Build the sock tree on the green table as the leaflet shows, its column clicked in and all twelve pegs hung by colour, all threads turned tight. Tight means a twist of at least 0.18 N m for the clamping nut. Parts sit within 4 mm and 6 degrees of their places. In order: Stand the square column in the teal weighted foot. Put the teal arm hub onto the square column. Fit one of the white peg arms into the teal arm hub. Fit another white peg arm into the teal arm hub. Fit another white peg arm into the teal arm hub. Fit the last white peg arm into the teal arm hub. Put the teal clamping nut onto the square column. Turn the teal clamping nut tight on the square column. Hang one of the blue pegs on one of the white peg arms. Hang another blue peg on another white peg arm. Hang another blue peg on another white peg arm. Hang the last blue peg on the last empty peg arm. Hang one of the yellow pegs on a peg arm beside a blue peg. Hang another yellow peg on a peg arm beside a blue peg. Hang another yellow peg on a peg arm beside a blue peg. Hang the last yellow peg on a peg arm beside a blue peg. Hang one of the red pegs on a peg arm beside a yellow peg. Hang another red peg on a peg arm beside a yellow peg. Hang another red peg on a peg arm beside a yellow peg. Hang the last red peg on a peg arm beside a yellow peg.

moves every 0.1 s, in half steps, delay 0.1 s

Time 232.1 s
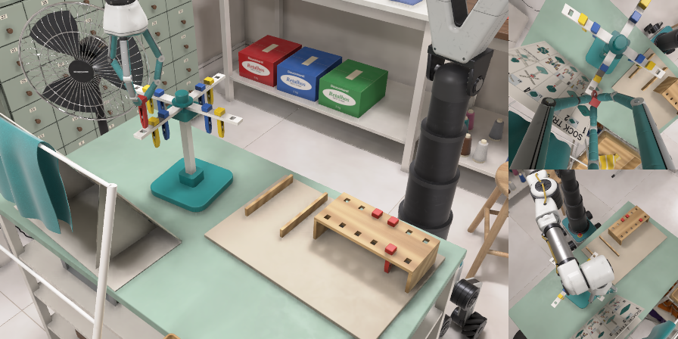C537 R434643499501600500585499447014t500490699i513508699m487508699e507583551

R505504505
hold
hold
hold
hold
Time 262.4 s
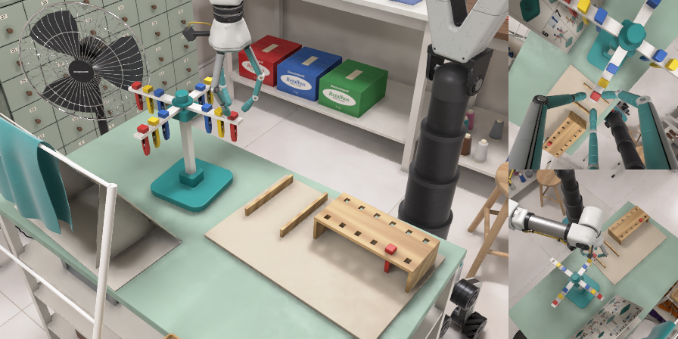C537 R485655507500600500554500584038t500476699i523513699m478513699e494577594

R632548401500508500500t500499500e513508401
R637560397500510500500e518512392
R639566398500510500500
R639566400500510500500
R639568398498510500500
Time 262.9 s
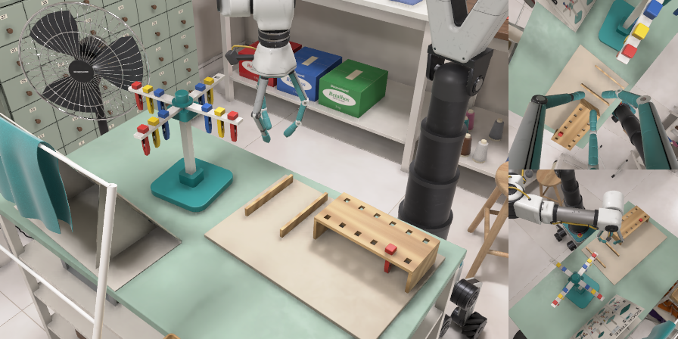C537 R509664488500600501559500581039t500474699i523513699m478513699e498579572

R639568400498510500500
R639568398498510500500
R639568398498510500500
R639568398498510500500
R639568398498508500500e583546378
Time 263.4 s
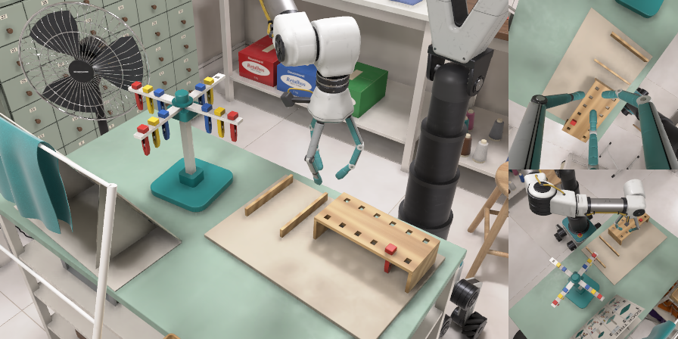C537 R535678468500600501564500577039t500474699i523513699m478513699e508586547

R637568399498508500500e593546382
R627570410498508500500
R608570423
R576566448498504502500
R541558470
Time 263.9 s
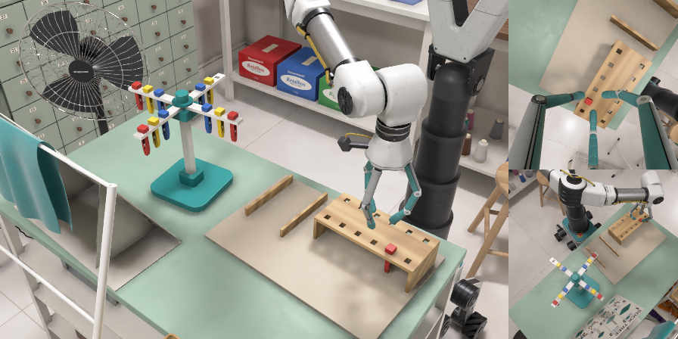C537 R559691450500600501568499574039t500474699i523513699m478513699e525595528

R518540489
hold
hold
hold
hold
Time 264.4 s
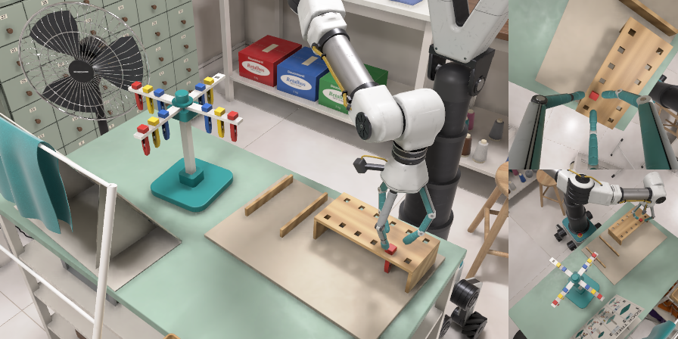C537 R562698448500600500568500573039t500474699i523513699m478513699e527598526

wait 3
R502500500
hold
R500500500
hold
R502498500
hold
